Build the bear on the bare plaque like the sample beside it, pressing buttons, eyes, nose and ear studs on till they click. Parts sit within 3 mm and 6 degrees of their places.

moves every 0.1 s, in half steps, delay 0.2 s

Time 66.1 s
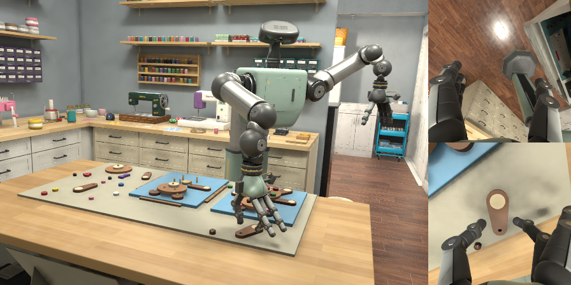C511 R530605492500600500567500426048t500466645i523603629m500532646r477601630e512512562 L686546651500600500412500453126t500576645i523426647m500426647r477426647e697470724

R497514505
R498512502
R500508502
R501506504
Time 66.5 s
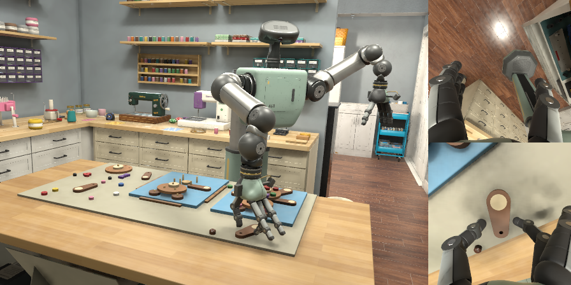C511 R530607492500600500567500425048t500466645i523603629m500532646r477601630e512513562 L686546651500600500412500453126t500576645i523426647m500426647r477426647e697470724

R499504504
R499504504
hold
Rt500499500
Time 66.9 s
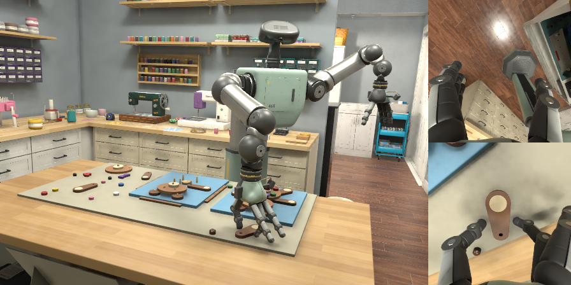C511 R530609492500600500567500425048t500467645i523603629m500532646r477601630e512514562 L686546651500600500412500453126t500576645i523426647m500426647r477426647e697470724

hold
hold
Rt500503500m500497500r500501499
Rt500504500m500495500
hold
